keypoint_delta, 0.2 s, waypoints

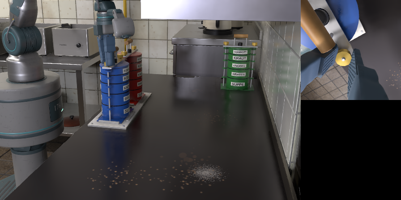R -147 267 1229, 4 100 -6, 52 -7 -85, 23. Base. Camera 505, 0 32 95, 100 0 0

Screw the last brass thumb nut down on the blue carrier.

R500500499494501509507500491 B500500500
